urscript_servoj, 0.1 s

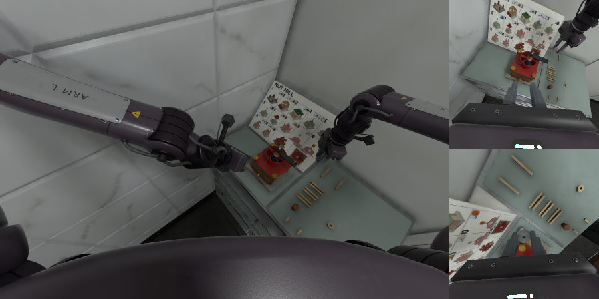R joints 103 70 -119 95 -73 2 -143, 455 -415 192, 0 0 -100, -98 22 -1, 26. L joints 120 24 -121 131 -28 -23 148, 398 -78 318, 40 -58 -71, -68 -71 19, 26. Torso joints 881. Base. Camera 128 -6 741, 57 -2 -82, -4 -100 0
servoj([1.7989, 1.2187, -2.0722, 1.6605, -1.2734, 0.0430, -2.4945]) # right
rq_move(195) # right
servoj([2.0871, 0.4272, -2.1118, 2.2939, -0.4846, -0.4058, 2.5886]) # left
rq_move(195) # left
set_torso([0.881])
set_base([0.000, 0.000, 0.0000])

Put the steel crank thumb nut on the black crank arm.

servoj([1.8367, 1.1125, -2.0372, 1.7198, -1.3252, 0.0735, -2.5001]) # right
rq_move(255) # right
servoj([1.9382, 0.3169, -2.1757, 2.2299, -0.2418, -0.6455, 2.3610]) # left
set_torso([0.879])
